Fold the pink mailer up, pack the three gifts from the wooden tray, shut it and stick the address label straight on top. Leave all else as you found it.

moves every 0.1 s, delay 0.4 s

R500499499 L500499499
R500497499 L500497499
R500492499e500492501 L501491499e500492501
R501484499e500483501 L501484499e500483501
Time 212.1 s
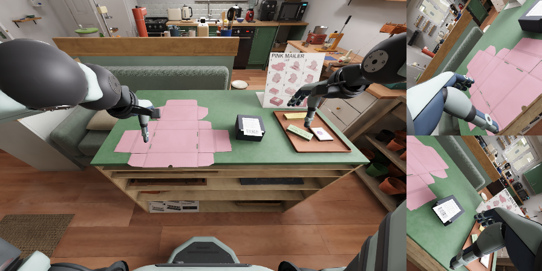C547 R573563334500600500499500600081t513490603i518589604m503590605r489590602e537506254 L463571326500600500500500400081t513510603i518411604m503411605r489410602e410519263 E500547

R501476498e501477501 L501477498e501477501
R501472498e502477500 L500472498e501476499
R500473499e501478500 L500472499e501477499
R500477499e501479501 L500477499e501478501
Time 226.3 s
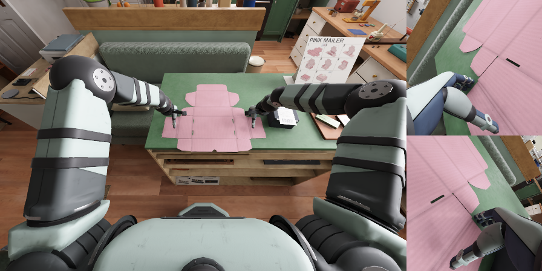C557 R567644369500599484499516599081t513490603i518589604m503589605r489590602e589548301 L465644368501599485501485401081t513510603i518411604m503412605r489410602e449540305 E500557

R500501465m500494501 L500501466m500506502
R498501466m500493502 L499501467498501500500m500508502
R494501470m500493502 L496500470m500509502
R487501478i500499500m500493501 L489500477m500509501
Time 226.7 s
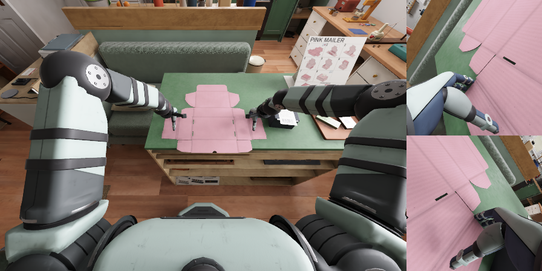C557 R567644362501599485499515599081t513490603i518590604m504596604r489590602e592547298 L466643362501599485501485401081t513510603i518410604m503402604r489410602e448537303 E500557

R480501486m500493501 L483501483i500501500m500508501
R475501490 L478501487
R474501491m500496501 L477501488i500499500
R474501491 L479501488i500499500
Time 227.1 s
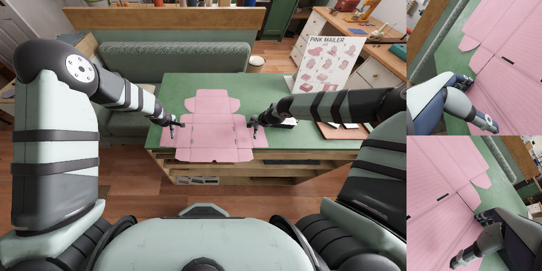C557 R565643351500599484499516599081t513490603i518589604m503592605r489590602e597544294 L464643351500599485500485401081t513510603i518411604m503408605r489410602e447532300 E500557

R475501491499500500500m501498500 L483501488m499501500
R480501490i501501500 L490501491
R486501489m501499500 Lm499500500
R493501492m501500501e498503503
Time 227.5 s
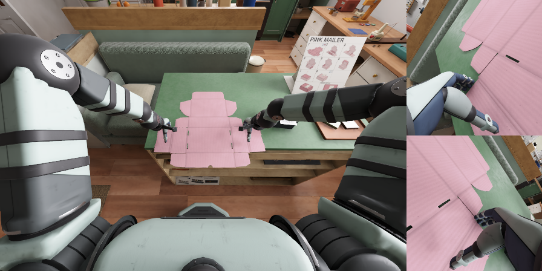C557 R556643347500599484499516599081t513490603i517588604m503588606r489590602e593542296 L457643346500599484500484401081t513510603i518411604m504413606r489410602e441530298 E500557

Ri501501499 Lm499500501
Lm499499501
Rm501500500 L499501498499500500500
R498499498i501499501 L498498499m499499500
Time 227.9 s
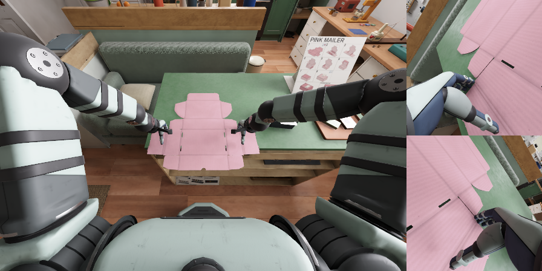C557 R549643344500599484499516599081t513489603i517589604m503588605r489590602e588541298 L454643343500599484500484401081t513511603i518411604m504412605r489410602e438529297 E500557

R492486499499496500500i500500501 L496480504498499499500m499499500
R484472499500492501500 L494462511497497496500
R471476493503485501500m500501500 L493463514494492490500m501499500
R458492485504478502500m499501500 L492478514490488483500
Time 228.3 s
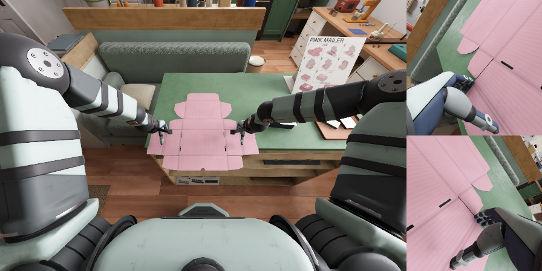C557 R549643344500599484499516599081t513489603i518589603m503589606r489590602e588542298 L453643343500599484500484401081t513511603i517411604m503412606r489410602e438529297 E500557

R451503483504474502500 L491490516488485479500
R449504484505473503500 L491496517487485478500m500500499
R449504483505473503500e486509511 L492497515487485478500
R450503482505473503500e484511512 L493496513487485478500
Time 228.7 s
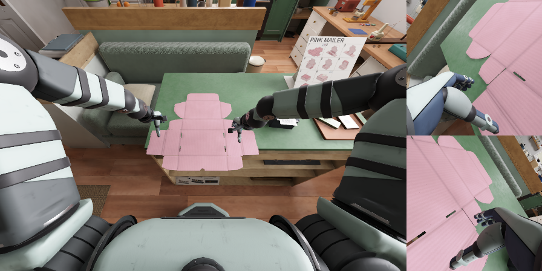C557 R540636342502599486484514598081t513489603i518589604m504589606r489590602e587537296 L451631348511597478506477403081t513511603i518411604m503411606r489410602e434523292 E500557

R451503481505474503500e481511512 L493496512487485478500
R452504482504474503500e479511512 L493497512488485478500
R456508484504477503500e479513512 L493498513488485478500
R464511487503481502500e481516512 L494497513487485478500
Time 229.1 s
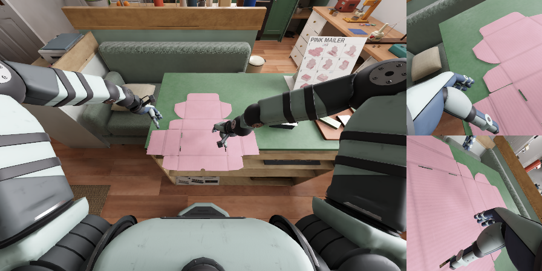C557 R519637335502600493447507585081t513489603i518589604m503589606r489590602e581538299 L450629354546582467516456412081t513511603i518411604m503411605r489410602e421531291 E500557

R479516492502488501500 L495497513487485478500
R493518497 L496497512488485478500
R501513498 L496498511488484479500
L496497511487484479500
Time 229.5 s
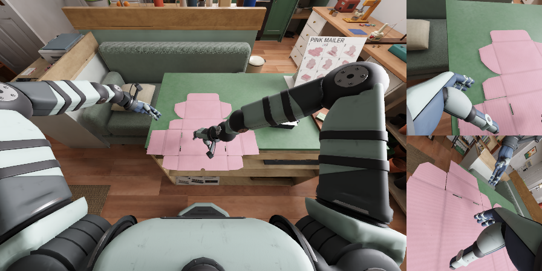C557 R500640328500600500421500562081t513489603i518589604m503589606r489590602e573542305 L448627360576556467516435425081t513511603i518411604m503411605r489410602e410543293 E500557

L495498512487485478500
L495499512487485478500
L496498512488485478500
R502503499500500499500 L497497511488485478500
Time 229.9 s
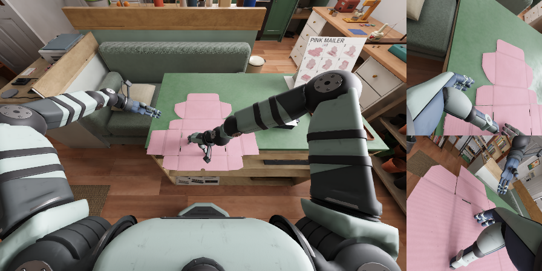C557 R496645327498600502417497556081t513489603i518589604m503590605r489590602e569548308 L446625366595524479508419442081t513511603i518411604m503411605r489410602e403558293 E500557

R502503498506500499500 L497497511488485478500
R502503496513500499500 L498498511487485478500
R502503495516500500500 L502501510488485479500
R503503495516500500500 L506506509489487482500
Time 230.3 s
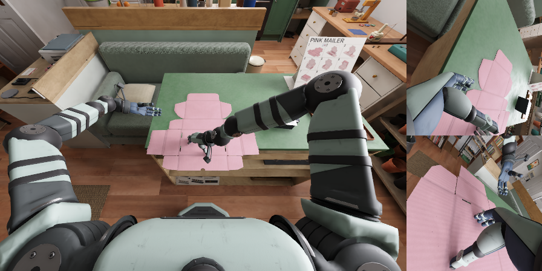C557 R496645327498600502417497556081t512489603i518589604m503590605r489590602e569548308 L445623372600491499491410458081t513511603i518411604m503411605r489410602e400573292 E500557

R503503496515500500500t501502501 L514514506493491488500
R502503497514500500500 L519519503
R502502498509500500500 L515514500
hold
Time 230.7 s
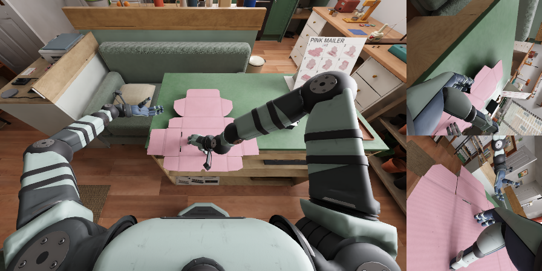C557 R496645327498598520417487554081t512488603i518589604m503590605r489590602e568549308 L444623377590463524470409470081t513511603i518411604m503411605r489410602e399586289 E500557

L502500498500500500500
Rt501502501 L501499498
L503499499
L517498500
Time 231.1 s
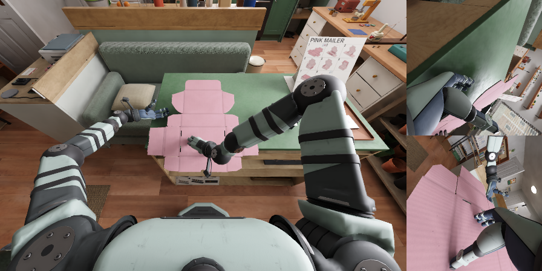C557 R496645326498594535417479552081t513489603i518589604m503590605r489590602e566552309 L449629379585457530465410472081t513511603i518411604m503411605r489410602e401593289 E500557

L532497500
L540496499
Rm501499500 L540496499
L540497499
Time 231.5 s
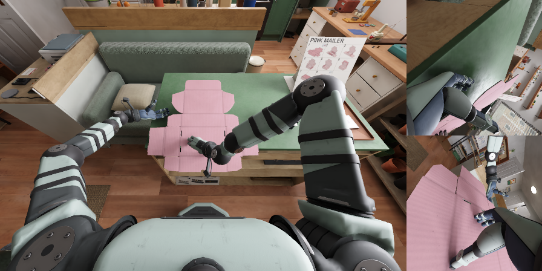C557 R496645326498594535417479552081t513489603i518589604m503590605r489590602e566552309 L450629379585457530465410472081t513511603i518411604m503411605r489410602e401593289 E500557

R502501500500500500500m500498500 L538498500
R501500501498497495500m500498500 L524498500
R500499503497494489500 L510498499
R500498504496493485500
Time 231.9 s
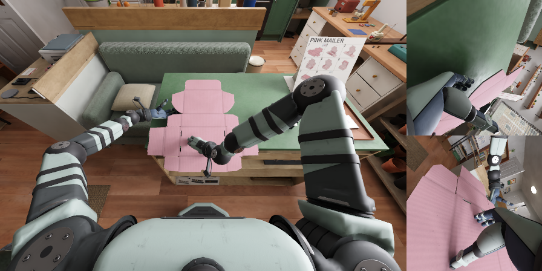C557 R496645326498594535417479552081t513489603i518589604m504590605r489590602e566552309 L465627379585457530465411472081t513511603i518411604m503411605r489410602e403592291 E500557

R500498504497493484500e481485496
R501499503499492487500t499500500
R503503504500490492500 L501498499501501500500
R505507504503487497500m501501501 L501496498506505501500
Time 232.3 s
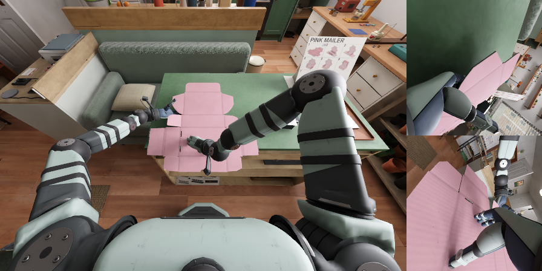C557 R496645327506594533412489547081t514490603i518589604m503589605r489590602e563548308 L473627379585457530465410472081t513511603i518411604m503411605r489410602e405592293 E500557

R506509504505486500500t499499500m502502501 L501494497511509502500
R506509503503491500500m502504501 L501492497514511502500m500500501
L500491497515512501500
Rm502505501 L500491497515512501500m500501501
